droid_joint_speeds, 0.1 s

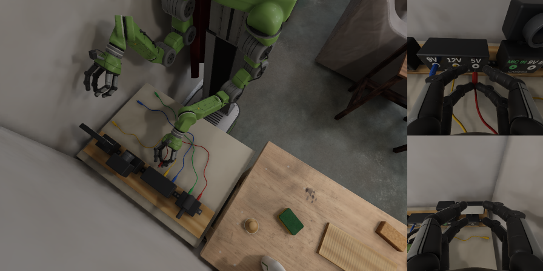R joints 0 -7 82 81 40 -118 130, 607 -197 345, 86 0 -50, 0 -100 0, 27, tips 18 -21 146, 18 21 146, -18 21 147, -18 -21 147. L joints -16 -18 54 76 2 -65 125, 656 96 63, 86 -1 -52, 0 -100 0, 26, tips 18 21 147, 18 -21 147, -18 -8 145, -18 9 145. Torso joints 619. Base. Camera 746 356 1007, -31 -17 -93, -56 83 4

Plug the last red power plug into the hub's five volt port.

[0.00, 0.00, 0.00, 0.00, 0.00, 0.00, 0.00, 0.79, 0.000, 0.000, 0.000, 0.000, 0.000, 0.000, 0.000, 0.000, 0.000, 0.000, 0.000, 0.000, -0.03, 0.09, 0.01, -0.09, -0.03, -0.10, 0.09, 0.79, 0.000, 0.000, 0.000, 0.000, 0.000, 0.000, 0.000, 0.000, 0.000, 0.000, 0.000, 0.000, 0.000, 0.000, 0.000, 0.00]
